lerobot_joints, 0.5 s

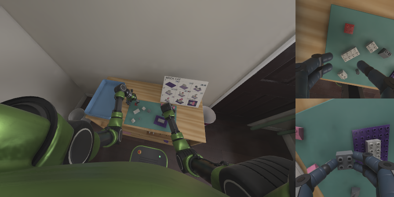R joints -23 3 84 -27 -56 -135, 515 -78 81, -1 1 -100, -98 22 1, 26, tips 0 -21 144, 12 22 146, -12 22 146. L joints 12 9 87 40 -97 90, 521 241 142, 0 0 -100, 13 -99 0, 46, tips 0 32 145, 12 -31 146, -12 -31 146. Torso joints 734. Base. Camera 102 14 984, 51 10 -85, 19 -98 0
{"right_j1.pos": -23.1, "right_j2.pos": 3.0, "right_j3.pos": 83.8, "right_j4.pos": -26.6, "right_j5.pos": -55.8, "right_j6.pos": -134.9, "right_grip.pos": 20, "right_thumb_x.pos": 0.0, "right_thumb_y.pos": -20.8, "right_thumb_z.pos": 144.1, "right_index_x.pos": 11.5, "right_index_y.pos": 22.1, "right_index_z.pos": 146.1, "right_middle_x.pos": -11.5, "right_middle_y.pos": 21.7, "right_middle_z.pos": 146.3, "left_j1.pos": 11.9, "left_j2.pos": 8.8, "left_j3.pos": 86.7, "left_j4.pos": 40.4, "left_j5.pos": -97.1, "left_j6.pos": 90.4, "left_grip.pos": 36, "left_thumb_x.pos": 0.0, "left_thumb_y.pos": 32.4, "left_thumb_z.pos": 145.2, "left_index_x.pos": 11.5, "left_index_y.pos": -30.7, "left_index_z.pos": 146.2, "left_middle_x.pos": -11.5, "left_middle_y.pos": -30.7, "left_middle_z.pos": 146.2, "t1.pos": 733.7, "forward.pos": 0.0, "left.pos": 0.0, "turn_left.pos": 0.0}

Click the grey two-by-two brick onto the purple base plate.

{"right_j1.pos": -22.6, "right_j2.pos": -8.5, "right_j3.pos": 92.4, "right_j4.pos": -23.8, "right_j5.pos": -52.7, "right_j6.pos": -138.8, "right_grip.pos": 9, "right_thumb_x.pos": 0.0, "right_thumb_y.pos": -0.3, "right_thumb_z.pos": 135.7, "right_index_x.pos": 11.5, "right_index_y.pos": 4.8, "right_index_z.pos": 140.3, "right_middle_x.pos": -11.5, "right_middle_y.pos": 2.8, "right_middle_z.pos": 139.3, "left_j1.pos": 11.8, "left_j2.pos": 9.0, "left_j3.pos": 86.4, "left_j4.pos": 40.4, "left_j5.pos": -96.9, "left_j6.pos": 90.3, "left_grip.pos": 36, "left_thumb_x.pos": 0.0, "left_thumb_y.pos": 32.3, "left_thumb_z.pos": 144.9, "left_index_x.pos": 11.5, "left_index_y.pos": -31.1, "left_index_z.pos": 146.3, "left_middle_x.pos": -11.5, "left_middle_y.pos": -31.1, "left_middle_z.pos": 146.3, "t1.pos": 733.7, "forward.pos": 0.1, "left.pos": 0.0, "turn_left.pos": 0.0}
